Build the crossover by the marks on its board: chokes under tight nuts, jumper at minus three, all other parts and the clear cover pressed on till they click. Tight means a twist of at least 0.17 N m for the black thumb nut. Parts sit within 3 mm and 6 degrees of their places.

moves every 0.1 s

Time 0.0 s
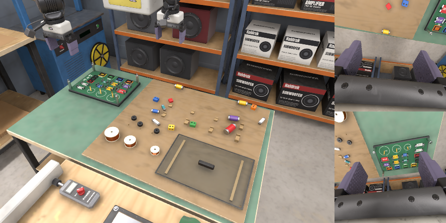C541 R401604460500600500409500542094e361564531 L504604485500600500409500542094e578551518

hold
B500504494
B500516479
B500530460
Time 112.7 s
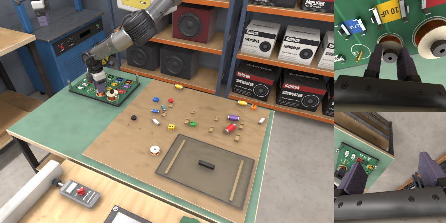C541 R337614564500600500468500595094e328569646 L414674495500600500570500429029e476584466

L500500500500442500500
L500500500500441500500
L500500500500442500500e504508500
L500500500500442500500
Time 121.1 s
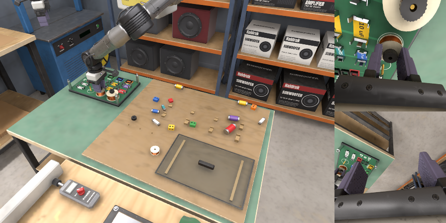C541 R337614564500600500468500595094e328569646 L414674495500600500476500403029e473579467

L501500500500443500500
L501500500500442500500e504506499
L500500500500441500500
L499500500500442500500
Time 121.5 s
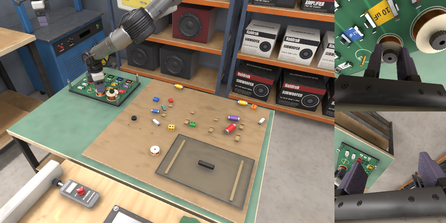C541 R337614564500600500468500595094e328569646 L414674495500600500554500416029e475582466

L500500500500442500500
L501500500500441500500
L500500500500441500500e506508499
L500500500500442500500
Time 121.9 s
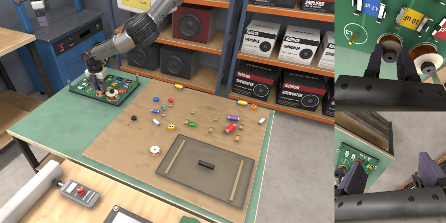C541 R337614564500600500468500595094e328569646 L414674495500600500599500484029e478586466

L500500500500442500500
L500500500500442500500e505509500
L500501500500442500500
L500500500500442500500
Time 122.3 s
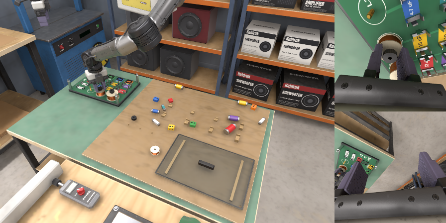C541 R337614564500600500468500595094e328569646 L414674495500600500579500561029e480590466

L500500500500441500500e507510500
L500500500500441500500
L500500500500442500500
L500501501500442500500e507511501
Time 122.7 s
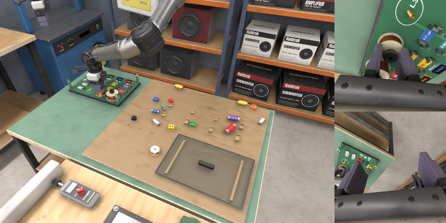C541 R337614564500600500468500595094e328569646 L414674495500600500518500598029e483595466

L500500500500442500500
L500500500500441500500
L500500500500441500500e507512502
L500500501500442500500
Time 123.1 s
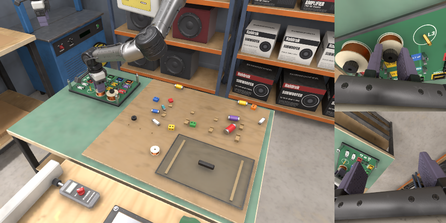C541 R337614564500600500468500595094e328569646 L414674495500600500432500573029e485600467

L500500500500442500500
L500500500500442500500e507513503
L500501500500442500500
L500500499500442500500
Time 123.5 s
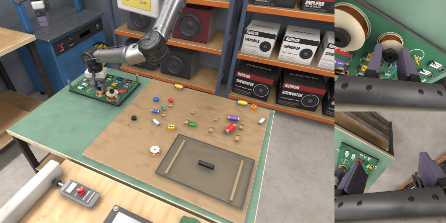C541 R337614564500600500468500595094e328569646 L414674495500600500400500500029e488606468

L500500500500441500500e507513504
L500500500500445500471
L500500500499465500500
L500501500500486500500
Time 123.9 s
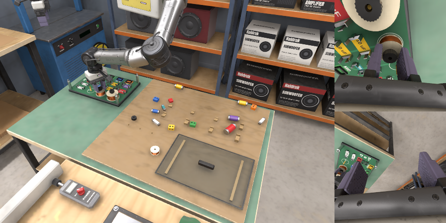C541 R337614564500600500468500595094e328569646 L414674495500600500424500434029e490611470

hold
L500500500
hold
L500500500499504500500
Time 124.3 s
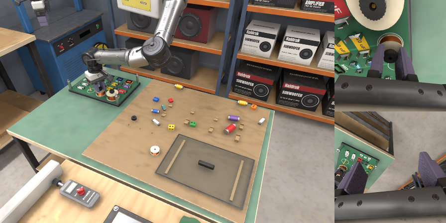C541 R337614564500600500468500595094e328569646 L414674495500600500426500433023e490611470

L500500500499523500500
L500500500500545500500e495487495
L500500500501557500500
L500500500500559500500
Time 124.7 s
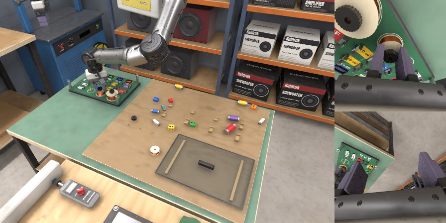C541 R337614564500600500468500595094e328569646 L414674495500600500403500477024e488607469

L500500501500559500500e494484495
L500499501500560500500
L500499500500560500500
L500499500500560500500e493486497
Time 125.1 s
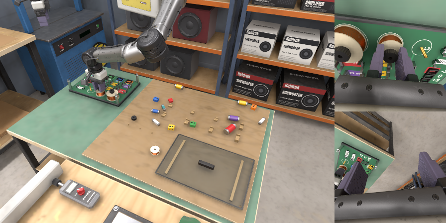C541 R337614564500600500468500595094e328569646 L414674495500600500417500556024e486602467

L500500500500560500500
L499500500500559500500
L500500500500560500500e492486498
L500499500500560500500
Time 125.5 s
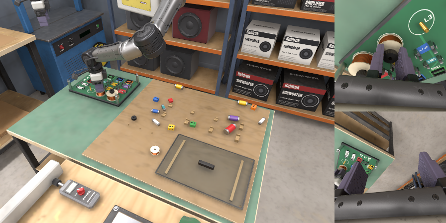C541 R337614564500600500468500595094e328569646 L414675495500600500485500599024e483596466

L500499500500560500500
L500499500500559500500
L500499500500559500500e493487499
L500500500499559500500
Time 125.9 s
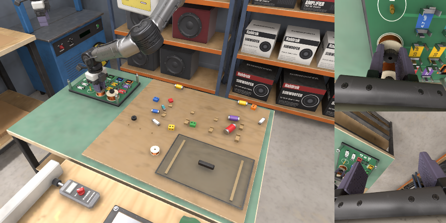C541 R337614564500600500468500595094e328569646 L414674495500600500563500578024e481592466

L500500501499560500500
L500500501500560500500e493488500
L500500500500560499500
L500500500500559500500
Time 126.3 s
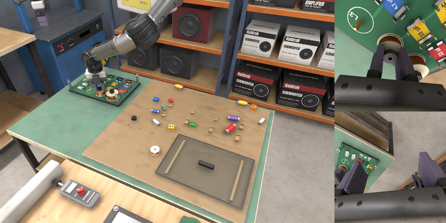C541 R337614564500600500468500595094e328569646 L414674495500600500600500506024e478587466

L500500500500559500500
L500500500500560500500e493489501
L500500500500560500500
L500500500500560500500
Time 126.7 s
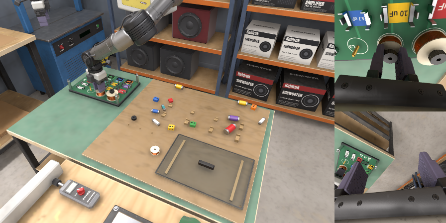C541 R337614564500600500468500595094e328569646 L414675495500600500572500430023e475583466

L500500500500560500500
L500500500500560500500e492489502
L500499500500559500500
L500499500500555500500
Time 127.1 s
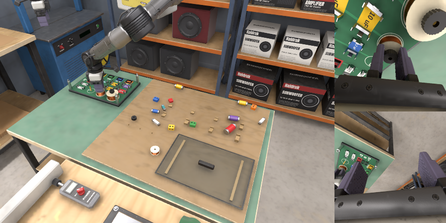C541 R337614564500600500468500595094e328569646 L414675495500600500507500400024e473579467

L500499500500537500500
hold
hold
L499500500500501500500
hold
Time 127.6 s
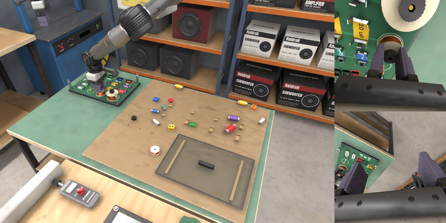C541 R337614564500600500468500595094e328569646 L414675495500600500466500406023e472579467

hold
L500500500500500500510
L500500500500500500506
hold
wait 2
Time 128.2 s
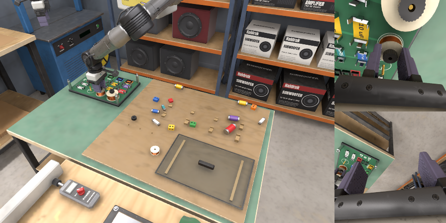C541 R337614564500600500468500595094e328569646 L414675495500600500466500406029e472579467

hold
hold
hold
L500500500500477500500
L500500500500454500500e503503499
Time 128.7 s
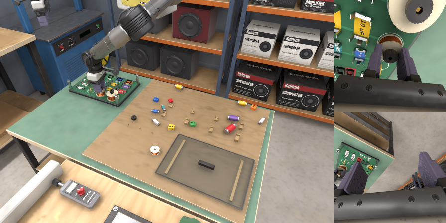C541 R337614564500600500468500595094e328569646 L414675495500600500486500401029e473579467

L500500500500443500500
L499499500500442500500
L500500500500442500500
L501501500500442500500e505508499
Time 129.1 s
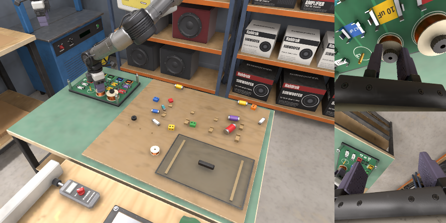C541 R337614564500600500468500595094e328569646 L414674495500600500562500422029e475582466

L500500500500442500500
L500500500500441500500
L500500500500441500500
L500500500500442500500e504509500
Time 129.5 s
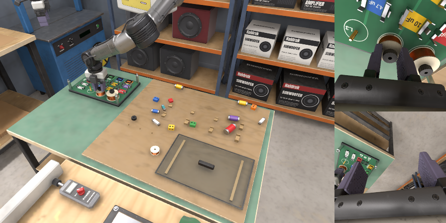C541 R337614564500600500468500595094e328569646 L414674495500600500600500493029e478586466

L500500500500442500500
L500500500500441500500
L501500501500441500500e505509500
L500500500500442500500
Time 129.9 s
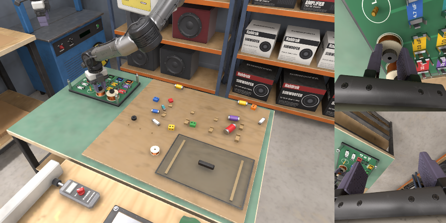C541 R337614564500600500468500595094e328569646 L414674495500600500579500562029e480590466

L499500500500442500500
L500500500500442500500
L500500501500442500500e506510501
L500500500500441500500
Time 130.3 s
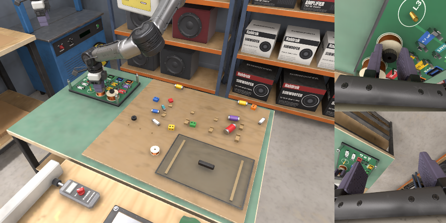C541 R337614564500600500468500595094e328569646 L414674495500600500498500600029e483595466

L500500499500441500500
L500501500500442500500e506512502
L500500501500442500500
L500500500500441500500
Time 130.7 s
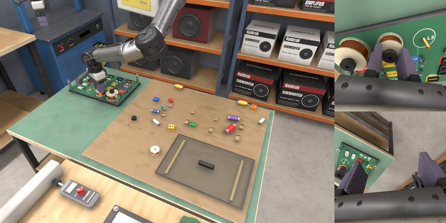C541 R337614564500600500468500595094e328569646 L414674495500600500425500566029e485600467

L500500500500441500500e507514503
L501500500500442500500
L500500500500442500500e506512503
L500500500500442500500
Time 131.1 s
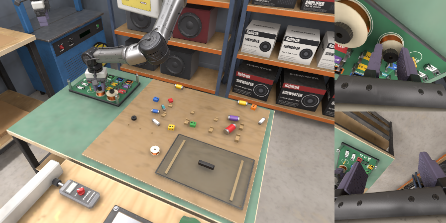C541 R337614564500600500468500595094e328569646 L414674495500600500400500499029e488605468

L500500500500442500500
L500500500500445500471e506513505
L500501500499464500500
hold
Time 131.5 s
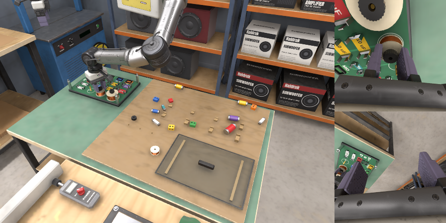C541 R337614564500600500468500595094e328569646 L414674495500600500426500433028e490610470

L500500500500498500500
hold
hold
L500499500500504500500
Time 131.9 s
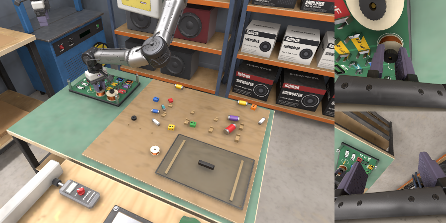C541 R337614564500600500468500595094e328569646 L414674495500600500426500433023e490610470

L500499500500523500500
L500499500500545500500e495487495
L500500501500557500500
L500500501500560500500
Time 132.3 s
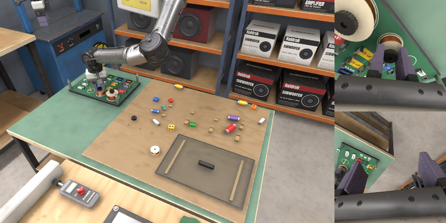C541 R337614564500600500468500595094e328569646 L414674495500600500403500477024e488607469

L500500500501559500500e494485495
L500500500500559500500
L500499499500560500500
L500499500500560500500e493485497
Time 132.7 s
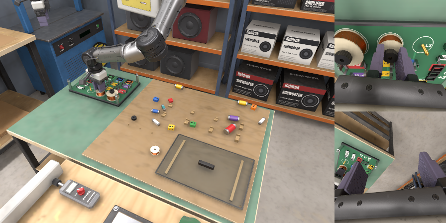C541 R337614564500600500468500595094e328569646 L414674495500600500424500565024e486601467

L500499500500559500500
L500500500500559500500
L500500500500560500500e492486498
L500500500500560500500
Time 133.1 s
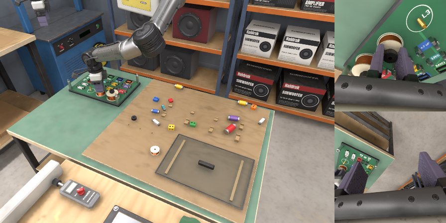C541 R337614564500600500468500595094e328569646 L414674495500600500496500600024e483596466

L500499500500560500500
L500499500500560500500
L500499500500560500500e493487499
L500500500499559500500
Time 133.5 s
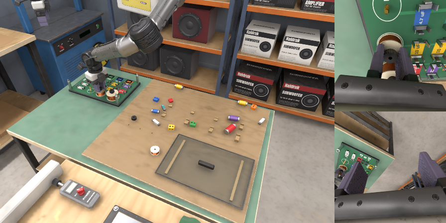C541 R337614564500600500468500595094e328569646 L414674495500600500571500571023e481591466

L500500501499559500500
L500500501500560500500e493487500
L500500500500560500500
L500500500500559500500
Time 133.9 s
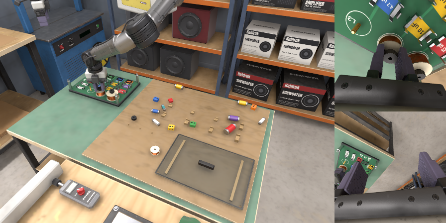C541 R337614564500600500468500595094e328569646 L414674495500600500600500496023e478586466

L500500500500560500500
L500500500500560500500e493490501
L500500500500560500500
L500499500500559500500
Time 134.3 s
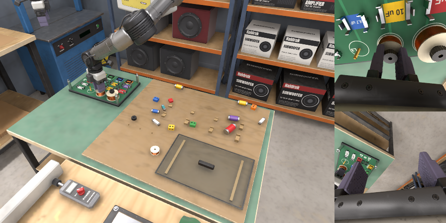C541 R337614564500600500468500595094e328569646 L414675495500600500564500423024e475583466

L500499500500559500500e495490501
L500500500500560500500
L499500500500560500500
L500500500500556500500
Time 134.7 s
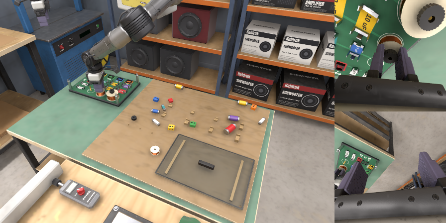C541 R337614564500600500468500595094e328569646 L414675495500600500487500401024e473580467

L500500500500537500500e496493501
hold
hold
hold
L500499500500501500510
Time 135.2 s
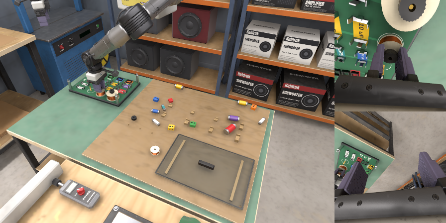C541 R337614564500600500468500595094e328569646 L414675495500600500466500406023e472578467

L500499500500501500506
hold
hold
L500500500
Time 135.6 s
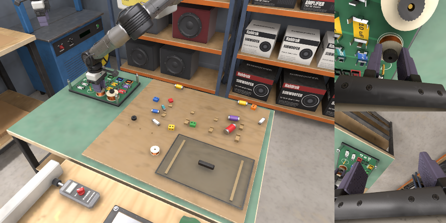C541 R337614564500600500468500595094e328569646 L414674495500600500465500406030e472578467

hold
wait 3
L500490500
L501480499500499500523
L507470490500494500500
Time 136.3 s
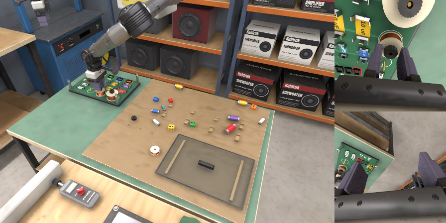C541 R337614564500600500468500595094e328569646 L414670495500600500465500406029e473576466

L516468479500488500500
L527474465500479500500
L534484454500471500500e547484484
L539493449500467500500e550490486
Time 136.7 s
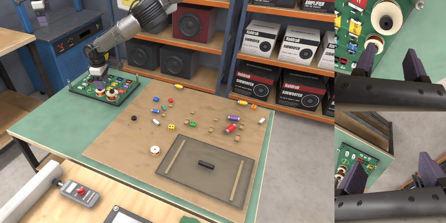C541 R337614564500600500468500595094e328569646 L424660482500600500492500400052e488568460

L539497448500467500500e552502488
L540501448500467499500e553509491
L541501448500467499500e550507495
L540499447500467500500
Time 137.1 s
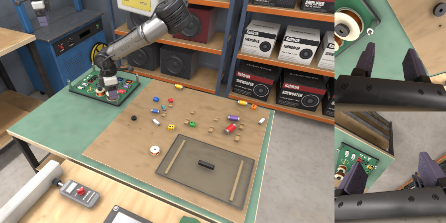C541 R337614564500600500468500595094e328570646 L438660464500600500533500406052e509569457

L539499447500467500500
L539501447500467500500
L539501448499467500500e528500502
L540500448499467500500
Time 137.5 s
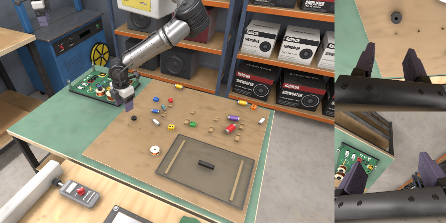C541 R337614564500600500468500595094e328569646 L457660440500600500577500436052e524570458

L539499447500467500500
L540501447500467500500
L539501448500467500500e510504502
L539506449499467499500
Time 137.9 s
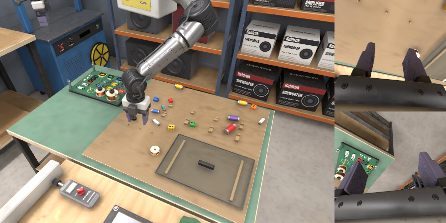C541 R337614564500600500468500595094e328569646 L473660418500600500598500478052e531572459

L537512451499468499500
L531523460500471500500
L522531471500474500500
L512532484499480500500
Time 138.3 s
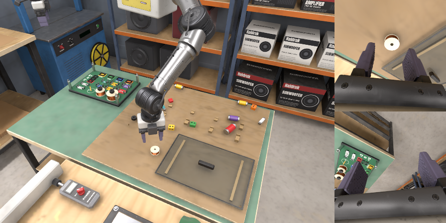C541 R337614564500600500468500595094e328569646 L487668401500600501598500521052e528581459

L504527493499486500500
L501516498499492500500
hold
hold
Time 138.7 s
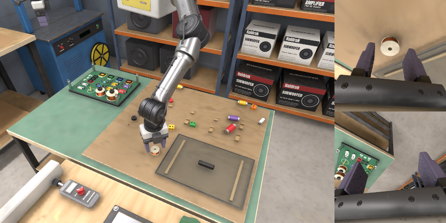C541 R337614564500600500468500595094e328569646 L488675400500600500594500534052e524586459

hold
hold
L499505500
L500510500e492505499
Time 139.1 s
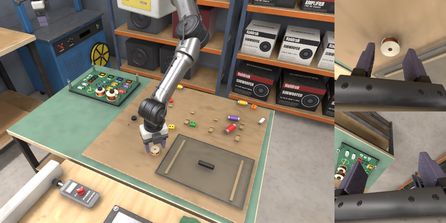C541 R337614564500600500468500595094e328569646 L488675400500600500594500534052e524587459

L499514500
L499513499
L500512500
L501509500
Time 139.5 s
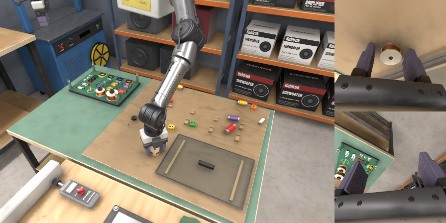C541 R337614564500600500468500595094e328569646 L488681400500600500594500534052e521590460

L501505500
hold
hold
L500500500500500499460
L500500500500500500460
